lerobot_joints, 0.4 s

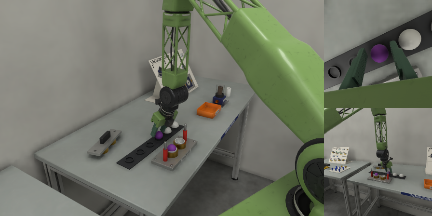R joints 7 53 125 -19 -23 1, 800 -59 33, 42 8 -91, 19 -98 0, 49. Torso joints 816. Camera -52 465 611, 77 -49 -41, -54 -84 0
{"j1.pos": 6.9, "j2.pos": 53.3, "j3.pos": 124.6, "j4.pos": -18.6, "j5.pos": -23.0, "j6.pos": 1.1, "grip.pos": 47, "t1.pos": 815.6}

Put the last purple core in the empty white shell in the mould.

{"j1.pos": 6.8, "j2.pos": 53.4, "j3.pos": 124.6, "j4.pos": -17.9, "j5.pos": -23.1, "j6.pos": 1.0, "grip.pos": 35, "t1.pos": 815.6}
